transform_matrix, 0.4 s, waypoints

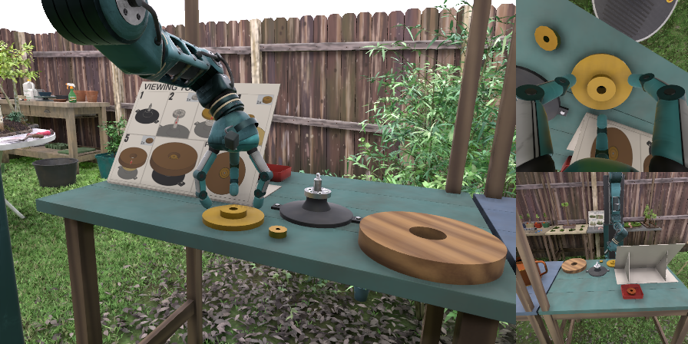R 369 -31 47, 0 0 -100, 4 100 0, 89, tips 0 -53 152, 46 26 152, -46 26 152. Base. Camera -187 -343 239, 88 41 -22, 43 -90 3
matrix: -0.999 0.043 0.002 0.369 0.043 0.999 -0.003 -0.031 -0.002 -0.003 -1.000 0.047; gripper: 0.089; thumb: 0.000 -0.053 0.152; index: 0.046 0.026 0.152; middle: -0.046 0.026 0.152
base: 0.000 0.000 0.000

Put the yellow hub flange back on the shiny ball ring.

matrix: -0.999 0.043 0.002 0.369 0.043 0.999 -0.002 -0.031 -0.002 -0.002 -1.000 0.028; gripper: 0.054; thumb: 0.000 -0.034 0.152; index: 0.029 0.017 0.152; middle: -0.029 0.016 0.152
